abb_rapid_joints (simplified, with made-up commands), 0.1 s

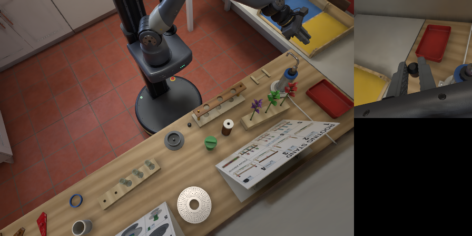R joints -56 45 71 -64 21 -105, 512 540 1064, 70 45 -55, 54 -84 0, 19. Torso joints 531. Base. Camera 820 -246 1815, -39 14 -91, 53 84 -10
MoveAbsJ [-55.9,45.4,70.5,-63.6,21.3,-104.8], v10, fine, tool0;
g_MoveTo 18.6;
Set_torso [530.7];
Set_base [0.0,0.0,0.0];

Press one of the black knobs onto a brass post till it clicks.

MoveAbsJ [-52.6,37.2,80.9,-61.1,14.0,-111.3], v500, fine, tool0;
g_MoveTo 0.0;
Set_base [-0.2,0.0,0.0];
